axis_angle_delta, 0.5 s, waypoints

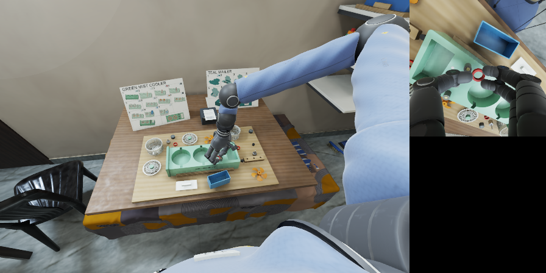R 568 -238 921, -2 10 -100, -40 91 10, 16, tips 0 -21 158, 15 18 160, -15 17 160. Base. Head -18 47. Camera 132 -32 1598, 65 -20 -73, -30 -95 0

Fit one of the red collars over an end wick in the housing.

position: 0.4 -2.3 -0.2; rotation: -0.18 0.08 0.98 0.8; gripper: 0.1; thumb: 0.0 0.2 -0.1; index: 0.0 -0.3 -0.1; middle: 0.0 -0.3 -0.1
base: 0.0 0.0 0.0
